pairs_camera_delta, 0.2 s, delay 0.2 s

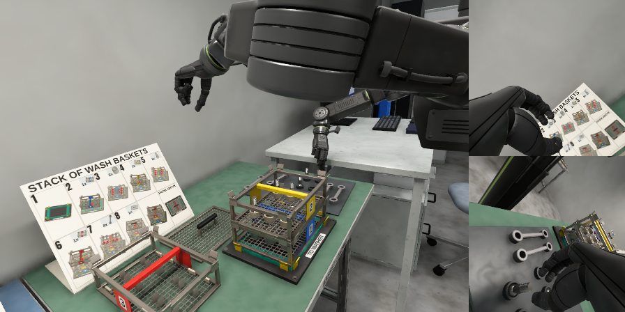R 360 26 1125, -14 93 33, -11 32 -94, 22, tips 12 22 105, 20 56 105, 6 57 106, -8 34 55, -18 33 50. L -100 -125 630, -23 83 50, 77 47 -43, 26, tips 12 -20 105, 20 -59 105, 5 -58 105, -9 -34 56, -18 -33 50. Base. Camera 502, -8 -95 -31

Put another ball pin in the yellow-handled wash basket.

R: position x=+0 y=+25 z=+7 rotation rx=+0.0 ry=+0.2 rz=-0.5 grip=-1 thumb thumb_x=+0 thumb_y=+0 thumb_z=+0 index index_x=+0 index_y=+0 index_z=+0 middle middle_x=+0 middle_y=+0 middle_z=+0 ring ring_x=+0 ring_y=+0 ring_z=+0 little little_x=+0 little_y=+0 little_z=+0 | L: position x=+0 y=+0 z=+0 thumb thumb_x=+0 thumb_y=+0 thumb_z=+0 index index_x=+0 index_y=-1 index_z=+0 middle middle_x=+0 middle_y=+0 middle_z=+0 ring ring_x=+0 ring_y=+0 ring_z=+0 little little_x=+0 little_y=+0 little_z=+0 | base forward=+0 left=+0 turn_left=+0.0
